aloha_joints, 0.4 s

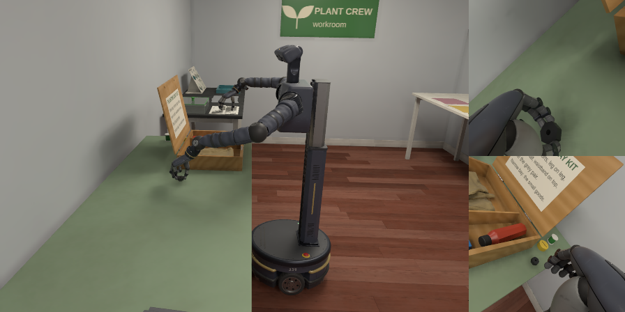R joints 84 98 -85 96 119 -52 -43, 460 -502 1012, 12 7 -99, 85 51 14, 72, tips 15 3 125, 21 90 125, 4 90 126, -13 91 122, -27 91 109. L joints 66 58 -83 78 64 -40 26, 637 386 835, 0 0 -100, -100 7 0, 26, tips 16 -25 124, 23 -66 125, 6 -67 125, -9 -41 58, -21 -40 52. Torso joints 691. Base. Camera 275 2169 1588, 4 -94 -33, -100 -5 2
[1.160, 1.011, -1.453, 1.360, 1.126, -0.692, 0.453, 0.27, 0.016, -0.025, 0.124, 0.023, -0.066, 0.125, 0.006, -0.067, 0.125, -0.009, -0.041, 0.058, -0.021, -0.040, 0.052, 1.461, 1.707, -1.478, 1.682, 2.086, -0.911, -0.745, 0.75, 0.015, 0.003, 0.125, 0.021, 0.090, 0.125, 0.004, 0.090, 0.126, -0.013, 0.091, 0.122, -0.027, 0.091, 0.109, 0.691, 0.000, 0.000, 0.000]

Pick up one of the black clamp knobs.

[1.209, 1.041, -1.424, 1.412, 1.153, -0.771, 0.439, 0.12, 0.016, -0.040, 0.120, 0.023, -0.060, 0.123, 0.006, -0.059, 0.123, -0.010, -0.042, 0.057, -0.021, -0.041, 0.051, 1.461, 1.706, -1.477, 1.682, 2.085, -0.911, -0.744, 0.75, 0.015, 0.003, 0.125, 0.021, 0.090, 0.125, 0.004, 0.090, 0.126, -0.013, 0.091, 0.122, -0.027, 0.092, 0.108, 0.691, 0.000, 0.000, 0.000]
